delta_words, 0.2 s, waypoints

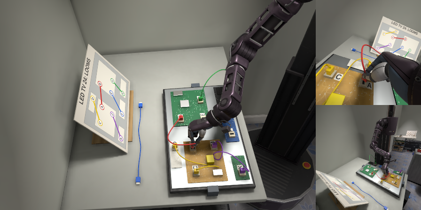R 83 931 554, -17 93 -34, -98 -11 18, 0, tips 13 33 105, 14 43 105, 6 38 53, -9 36 48, -19 35 43. Base. Camera 1040, -5 78 63, 100 6 0

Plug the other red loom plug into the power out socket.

R left 3 down 3 near 2 tipaway 8 tipright 3t501518493i503484493m500500500r500500499l500500500 B500500500
